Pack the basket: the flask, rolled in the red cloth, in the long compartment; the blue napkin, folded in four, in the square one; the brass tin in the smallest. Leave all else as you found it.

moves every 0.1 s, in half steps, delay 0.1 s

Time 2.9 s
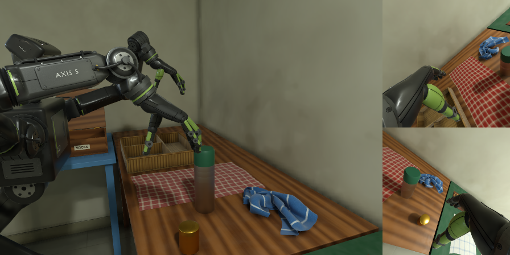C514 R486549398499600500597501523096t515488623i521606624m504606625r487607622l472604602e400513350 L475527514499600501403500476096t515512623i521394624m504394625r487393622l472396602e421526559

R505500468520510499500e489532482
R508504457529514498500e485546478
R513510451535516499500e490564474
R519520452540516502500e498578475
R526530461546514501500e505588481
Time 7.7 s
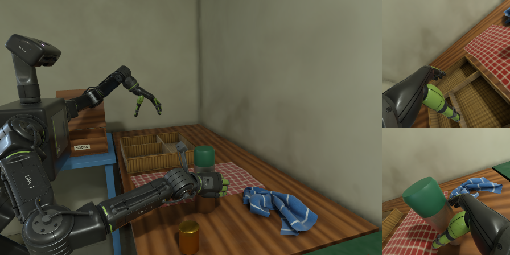C514 R508595451488550586599500514096t515489623i521604625m504605625r487605622l472604603e427581364 L443559570500600500405500470096t515512623i521394624m504394625r487393622l472396602e364542603

Rt500506500i500495500m500495500r500495500l500496502
Rt500506500i500495500m500495500r500495500
Rt500505500i500496500m500495500r500495500l500497501
Rt500505500i500495500m500495500r500495500
Rt500506500i500495500m500495500r500495500l501500500
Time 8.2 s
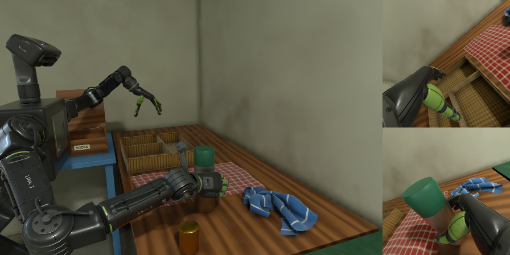C514 R508595451488550586599500514082t515498624i521594626m504596625r488596622l472597606e427581364 L443559570500600500405500470096t515512623i521394624m504394625r487393622l472396602e364542603

Ri500496500m500495500r500495500l501491503
Rt500505500i500496500m500495500r500495500l500485504
Rt500502500i500496500m500495500r500495500l500488503
Rt499500500i500496500m500495500r500495500l500493501
Ri500495500m500495500r500495500l500496500
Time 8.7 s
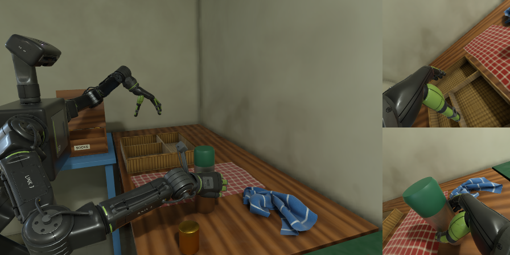C514 R508595451488550586599500514069t515504624i521587625m504588625r488588622l472584609e427581364 L443559570500600500405500470096t515512623i521394624m504394625r487393622l472396602e364542603

Ri500495500m500495500r500495500l500496500
Ri500495500m500495500r500495500l500497500
Rt500501500i501500500m499500500r500495500l500500499
Rt501518500i500493500m500497500l500501500
Rt502534496i499485498m500493498
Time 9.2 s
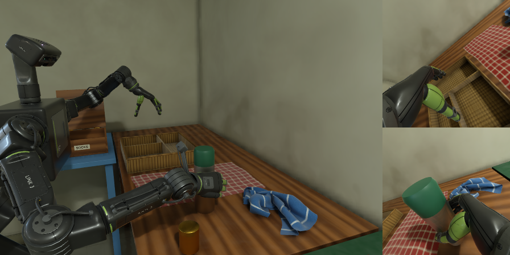C514 R509595451488550586599500514066t515502624i521583626m504583625r488581622l472579609e427581364 L443559570500600500405500470096t515512623i521394624m504394625r487393622l472396602e364542603

Rt503545491i499478496m501489497r500494499
hold
Rt503543491i499476496m500486498l500498500
hold
hold
Rt503544490
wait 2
R497470504490500499500
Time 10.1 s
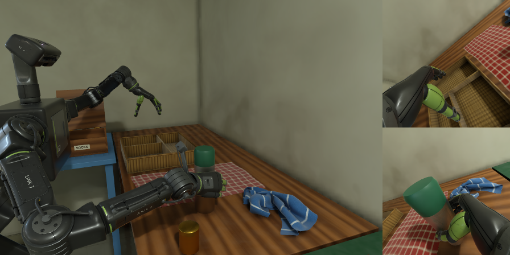C514 R508595451488550586599500514061t515506625i521582625m503583625r487580621l472578609e427581364 L443559570500600500405500470096t515512623i521394624m504394625r487393622l472396602e364542603

R497444510479498495500
R497432520473498492500
R492442525471498494500
R491452535469496493500
R490464543467496493500
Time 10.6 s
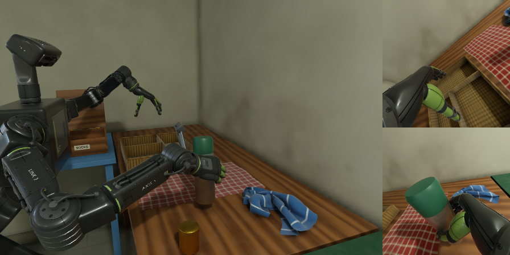C514 R508585455490568572599499516061t514507624i520582626m503583626r487580621l472578609e435572367 L443559570500600500405500470096t515512623i521394624m504394625r487393622l472396602e363542603

R489472549465496493500e545470539
R489474549467498491500e546468545
R489472549467498491500
R486474551465496493500
R486476551465496493500
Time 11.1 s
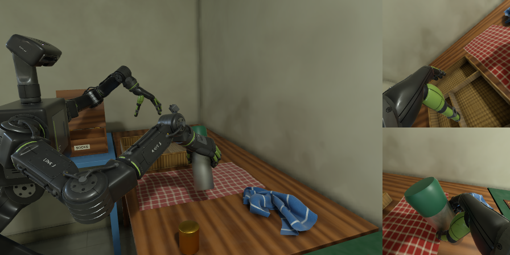C514 R505579467494589546598497519061t514507625i520583626m503583626r487580621l472578609e447564381 L443559570500600500405500470096t515512623i521394624m504394625r487393622l472396602e363542603

R489478549467496493500
R489486547467496493500t502543490i500475495m502486497
R489494547465496493500
R487508547465498493500
R487516545467498493500
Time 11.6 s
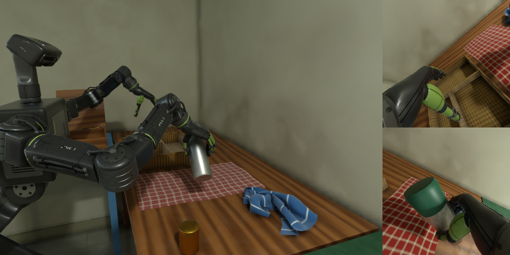C514 R503578480500599514597497524061t515507625i521582626m504583626r487580621l472578609e456556400 L443559570500600500405500470096t515512623i521394624m504394625r487393622l472396602e363542603

R490526543467496493500
R490530541465496493500
R488534541465496493500
R488532543467496491500
R490532543467496491500e500488581
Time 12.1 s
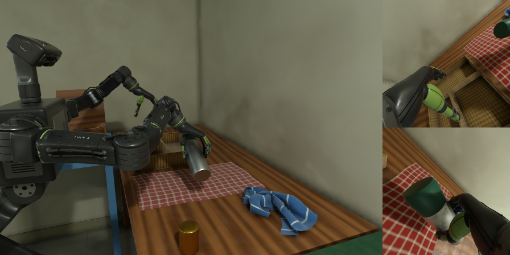C514 R500587491507598481596498527061t515507625i521582626m504583626r487579621l472578609e458554420 L443559570500600500405500470096t515512623i521394624m504394625r487393622l472396602e363542603

R490534543467498493500e494492584 Le498496500
R490534541467498493500e489500589
R488532539469496493500e484500579
R491518523481498495500
hold
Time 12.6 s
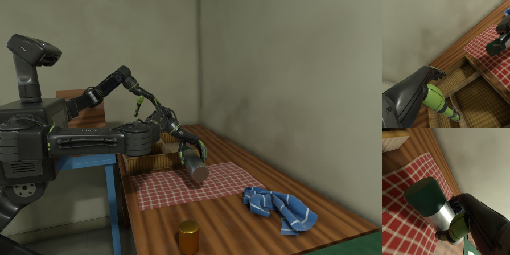C514 R498597500514588455595500530061t515507625i521582626m504583626r487579621l472578609e456553438 L443559570500600500405500470096t515512623i521394624m504394625r487393622l472396602e363542603

hold
hold
hold
R498494500
R498508500
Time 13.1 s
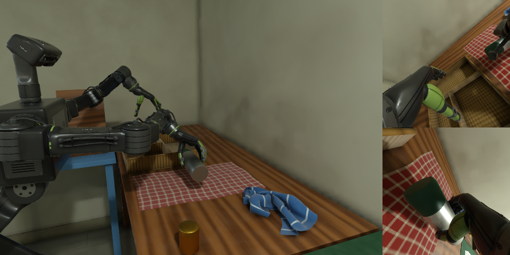C514 R498597501515587452595500530061t516507625i521582626m505583625r487579621l472578609e455553440 L443559570500600500405500470096t515512623i521394624m504394625r487393622l472396602e363542603

R498536500498500500500
R498552500
R498550500498500500500t500543490m500486497
R498540498
R496534499
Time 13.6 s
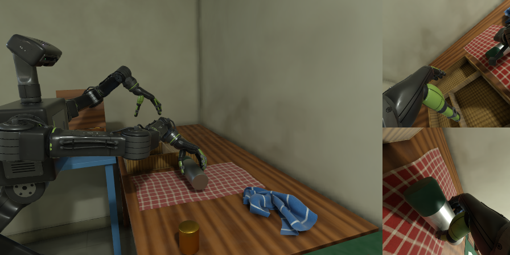C514 R498609501515586451595501530061t516507625i521582626m504583625r487579621l472578609e454560441 L443559570500600500405500470096t515512623i521394624m504394625r487393622l472396602e363542603

R496522499
hold
hold
R496512497500498502500
hold
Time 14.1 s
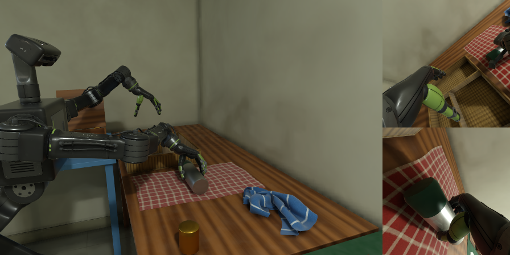C514 R498612501516586451596499529061t513506624i520582625m504583625r487579621l472578609e453561442 L443559570500600500405500470096t515512623i521394624m504394625r487393622l472396602e363542603

R497514495t501523498i500488499m501493499r501497500
Rt501500500i501500500m500500501r501500500
Rt500498500i500502500m500502500r500502500l500502500
Rt500497500i500504500m500504500r500504500l500505500
Rt501492500i500511500m500510500r500511500l500513499
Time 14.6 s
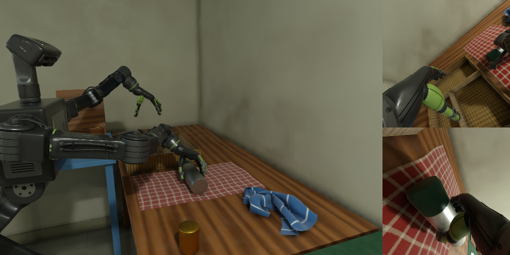C514 R498613501516586451595500530065t513504624i521583625m504584626r487582621l472580610e453562442 L443559570500600500405500470096t515512623i521394624m504394625r487393622l472396602e363542603

Rt502483498i500521499m500522499r500526499l500519495
Ri500518498r500519500l501516494
Rt501492499i500510498r501509500l500511494
Rm501503500r500503500l500507497
Rr500502500l499506497
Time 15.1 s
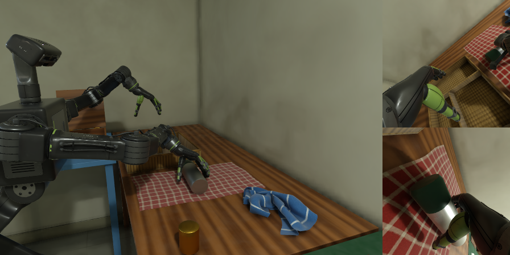C514 R498614501515586451595500530096t514487623i521606624m504607625r488605621l473601604e453562441 L443559570500600500405500470096t515512623i521394624m504394625r487393622l472396602e363542603

hold
Rt501501500m500499500
hold
hold
hold
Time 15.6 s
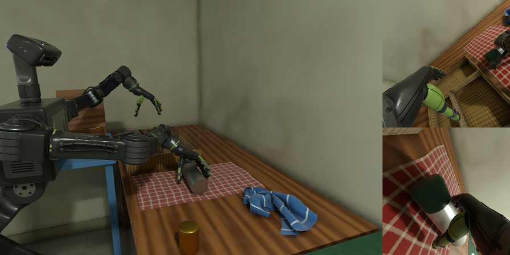C514 R498614501515586451595500530096t515488623i521606624m504606625r487606621l472605602e453562441 L443559570500600500405500470096t515512623i521394624m504394625r487393622l472396602e363542603

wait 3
R494468515t500508502i500494502m500495500r500495500l500497502 L491506495t500496501i500504501m500505500r500505500l500503502
R487438530t500518501i500483501m500488500r500487500l500491505 L481516489t500489501i500512501m500512500r500512500l500509505
R480426527504500501500t500517501m500488500r500488500e499458520 L481520481t500489501i500514501m500512500r500512500
R476430511510500501500t500512500i501490500m500488500r500488500l501491504 L489520468t500488500i500511500m500512500r500512500l501509504
R473434488516500504500t499506500i501489500m500488500r500488500l501490503 L502518448t500488500i500511500m500512500r500512500l501510503
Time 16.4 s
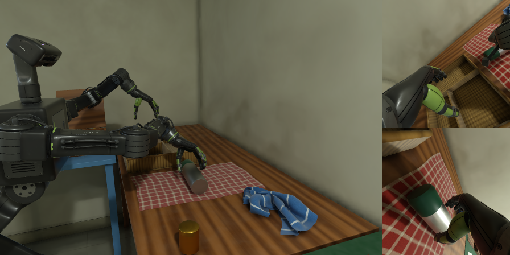C514 R495604506515586452595500531075t516503624i520590625m504596625r487595621l472597606e453557445 L441562568500600500405500470082t515502624i521406626m504404625r488404622l472403606e361543604

R467442467521500507500t499507500i500494500m500488500r500488500l500489502 L511518429t500488500i500511500m500512500r500512500l500510502
R462446446527500508500t500506500i500496500m500495500r500495500l500493501 L519520412t500495500i500502500m500501500r500506500l500506501
R455450433529500510500t500505500i500497500m500495500r500496500l500495500e517482401 L523522402t501482498i500508499m500504499r500505500l500505500
R450466426529502510500t501508500i500494500m500498500e510482392 L518530404t500497500i500503500m500504500e588492469
R445484423527502510500t500501500i500498500m500497500e500504391 L512540409t500493500i500505500m500504500
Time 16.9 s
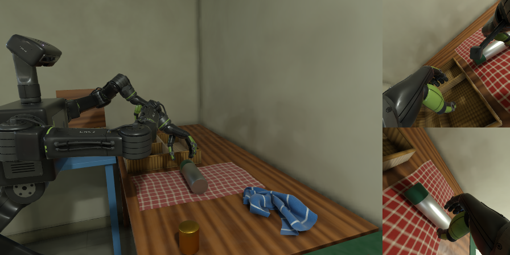C514 R485588495509596473595499531052t515514624i521581625m504581625r487581621l473583609e458551420 L445569546500600500405500470048t516482624i521421625m504417625r488419622l473417609e382542598

R443504423523500507500t501512498i500493499m500496499e491520396 L504554416t499505500i500499500m500502500
R441526422519500507500t500497500i500501500m500499500 L496572420m500501500
R439540420515500506500 L491580426t500504500
R437554420513500506500 L487588427
R437558420513500506500 L484590429
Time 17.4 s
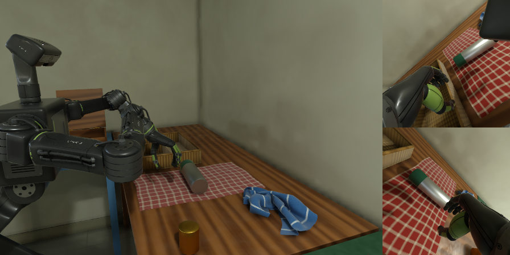C514 R469593475503600492595499531048t515516624i521578625m504579625r487580621l473582609e453560392 L446588524500600500405500470050t515485624i521421625m504421625r488420622l473418609e401549588

R442554425513500506500 L485584435
R462532454 L490552460
R486510486502500502500 L494516487498500500500
R498498502
hold
